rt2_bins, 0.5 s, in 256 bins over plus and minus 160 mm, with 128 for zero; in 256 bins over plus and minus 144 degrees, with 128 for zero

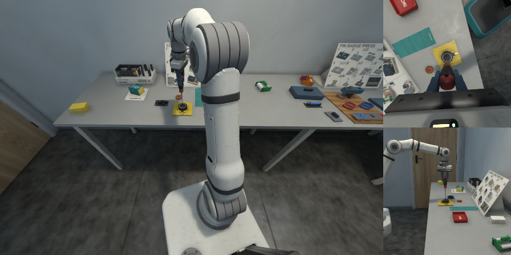R 619 -6 204, 3 0 -100, -82 57 -3, 31. Base. Camera -3 127 567, 62 -19 -76, -30 -95 0

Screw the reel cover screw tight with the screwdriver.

0 129 128 128 129 129 73 255 128 128 128
